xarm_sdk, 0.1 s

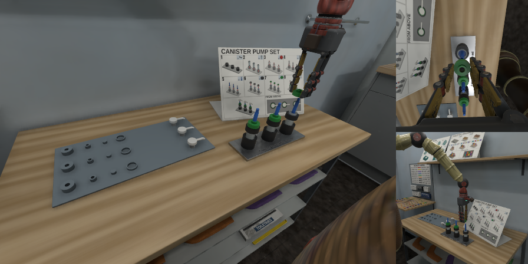R 588 -321 190, 0 0 -100, -98 -19 0, 36. Base. Camera 156 201 397, 76 -29 -57, -32 -95 6
arm.set_servo_cartesian([587.8, -320.7, 190.0, -179.9, -0.2, -78.8])
arm.set_gripper_position(229)
base.move(0.0, 0.0, 0.0)

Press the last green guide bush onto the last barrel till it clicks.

arm.set_servo_cartesian([589.8, -332.7, 175.2, -179.9, -0.2, -78.8])
arm.set_gripper_position(165)
base.move(0.0, 0.1, 0.0)
